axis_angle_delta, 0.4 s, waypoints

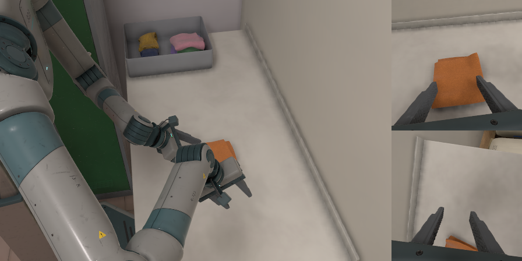R 520 -350 158, 46 6 -88, -89 3 -46, 58. L 503 -94 62, 74 1 -68, 0 -100 0, 88. Base. Camera 258 -855 1029, 20 65 -73, 95 -30 -1

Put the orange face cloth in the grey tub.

right position: 0.0 0.0 0.0
left position: 1.5 0.0 -2.7; rotation: -0.26 -0.96 0.00 0.9
base: 0.0 0.0 0.0
